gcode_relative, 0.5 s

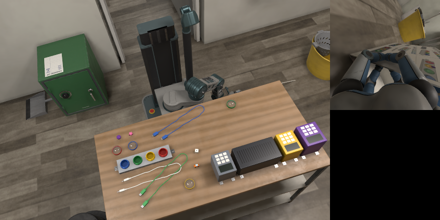R -72 616 117, -30 87 -39, 88 41 24, 4, tips 0 -10 156, 9 0 157, 0 13 156, -11 0 155. Base. Camera 1169 -155 2186, -53 4 -84, 26 96 -12

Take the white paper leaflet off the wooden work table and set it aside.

G91 G1 X0.8 Y1.3 Z-9.5 A0.0 B0.0 C0.0 S0.0
M100 (index) -1.0 0.0 0.0
M100 (ring) -1.0 -1.0 0.1
